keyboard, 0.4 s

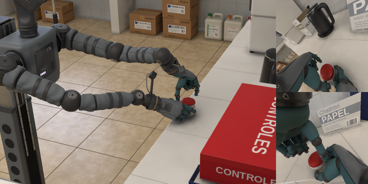R 151 927 1609, 58 54 61, 74 -3 -67, 37, tips 15 11 124, 15 82 125, 6 43 73, -10 40 65, -21 39 58. L 155 873 1616, -1 100 0, -86 -1 -51, 51, tips 15 -2 124, 15 -91 125, 6 -44 75, -10 -40 66, -22 -39 60. Camera 952, -2 46 89, 100 5 0

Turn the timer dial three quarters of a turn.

R> a3 r1 x16 thumb 1 10 -3 index 1 -8 -4 middle 0 0 -3 ring 0 0 -3 little 1 1 -2 L> a2 r1
